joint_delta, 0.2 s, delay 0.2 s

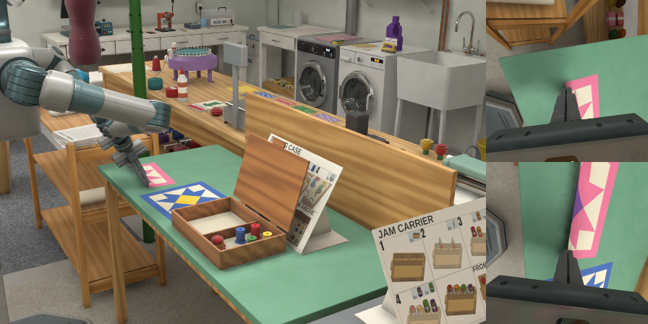R joints 70 1 -111 96 -137 81 23, 539 92 23, 42 -3 -91, 91 -6 42, 2. L joints 78 56 -122 115 31 -50 -5, 555 327 23, 42 -3 -91, 90 -6 42, 2. Torso joints 813. Base. Camera -254 -2060 913, 47 81 -34, 87 -50 0

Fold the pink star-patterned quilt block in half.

R499500499500499502501499 L498498500501496494502498 B500500500
